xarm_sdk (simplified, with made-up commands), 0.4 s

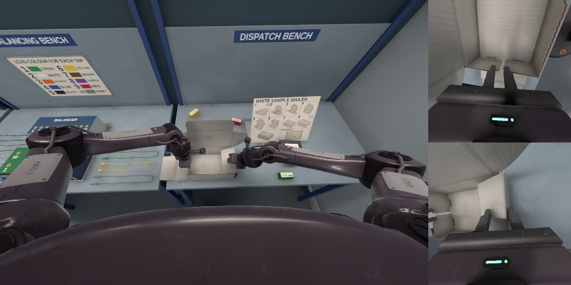R 443 -119 85, 37 25 -89, -1 -96 -27, 39. L 449 122 82, 17 0 -99, -99 2 -17, 18. Base. Camera 119 -7 792, 53 -2 -85, -3 -100 0
right.set_servo_cartesian([443.3, -119.0, 85.0, -163.1, -20.8, -6.5])
right.set_gripper_position(305)
left.set_servo_cartesian([448.8, 122.0, 81.9, -170.4, 0.1, -91.3])
left.set_gripper_position(143)
base.move(0.0, 0.0, 0.0)

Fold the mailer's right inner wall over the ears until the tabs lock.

right.set_servo_cartesian([454.4, -107.1, 55.3, -178.8, -24.7, -0.4])
right.set_gripper_position(229)
left.set_servo_cartesian([446.6, 125.5, 76.8, -170.9, 0.1, -91.3])
left.set_gripper_position(151)
base.move(-0.1, 0.0, 0.1)
